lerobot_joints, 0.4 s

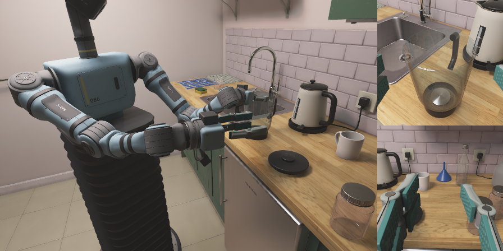R joints 58 -19 51 61 -58 -63, 608 149 299, 40 92 -7, 92 -40 0, 51. L joints 35 14 95 -71 -110 53, 382 500 235, -20 94 -28, 98 20 0, 120. Torso joints 425. Camera 877 -283 545, -69 58 -43, 67 74 -7
{"right_j1.pos": 57.8, "right_j2.pos": -18.8, "right_j3.pos": 51.3, "right_j4.pos": 61.1, "right_j5.pos": -58.4, "right_j6.pos": -63.3, "right_grip.pos": 42, "left_j1.pos": 35.0, "left_j2.pos": 13.7, "left_j3.pos": 95.0, "left_j4.pos": -71.2, "left_j5.pos": -110.3, "left_j6.pos": 52.5, "left_grip.pos": 100, "t1.pos": 425.2}

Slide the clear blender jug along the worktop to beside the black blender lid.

{"right_j1.pos": 58.4, "right_j2.pos": -18.9, "right_j3.pos": 51.3, "right_j4.pos": 60.8, "right_j5.pos": -58.5, "right_j6.pos": -62.7, "right_grip.pos": 42, "left_j1.pos": 35.6, "left_j2.pos": 13.8, "left_j3.pos": 95.5, "left_j4.pos": -71.4, "left_j5.pos": -110.6, "left_j6.pos": 51.4, "left_grip.pos": 100, "t1.pos": 380.5}
